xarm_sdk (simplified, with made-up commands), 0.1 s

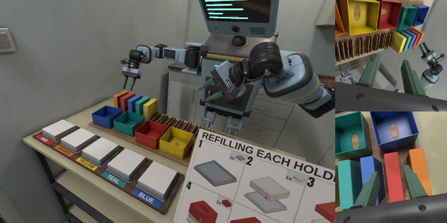R 346 -554 973, 53 3 -85, 7 -100 1, 42. L 528 -29 1126, -22 -70 -68, 0 -70 72, 38. Base. Camera 1068 85 1339, -79 -38 -49, -46 88 5
right.set_servo_cartesian([346.1, -554.3, 973.4, 179.1, -32.3, 4.4])
right.set_gripper_position(328)
left.set_servo_cartesian([528.2, -29.3, 1125.9, 133.5, 8.8, -9.0])
left.set_gripper_position(292)
base.move(0.0, 0.0, 0.0)

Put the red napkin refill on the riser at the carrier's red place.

right.set_servo_cartesian([346.1, -554.5, 969.2, 179.8, -33.0, 0.8])
left.set_servo_cartesian([528.4, -29.4, 1125.9, 133.5, 8.8, -9.0])
base.move(0.1, -0.1, 0.0)
